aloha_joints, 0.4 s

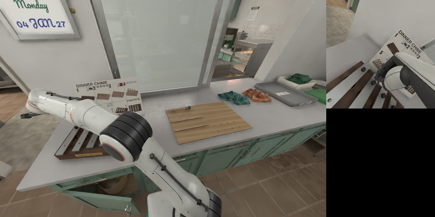R joints -52 36 63 -54 71 37, 597 530 1058, 2 -8 -100, 100 9 1, 0, tips 22 64 175, 34 73 178, 8 71 175, -15 61 80, -31 59 72. Torso joints 486. Base. Camera 25 141 1563, 75 -17 -64, -21 -98 0
[-0.909, 0.624, 1.094, -0.939, 1.247, 0.645, 0.00, 0.022, 0.064, 0.175, 0.034, 0.073, 0.178, 0.008, 0.071, 0.175, -0.015, 0.061, 0.080, -0.031, 0.059, 0.072, 0.486, 0.000, 0.000, 0.000]

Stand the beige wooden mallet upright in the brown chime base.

[-0.910, 0.625, 1.088, -0.939, 1.253, 0.640, 0.00, 0.024, 0.088, 0.164, 0.031, 0.061, 0.173, 0.007, 0.063, 0.171, -0.015, 0.062, 0.077, -0.031, 0.060, 0.070, 0.486, 0.000, 0.000, 0.000]
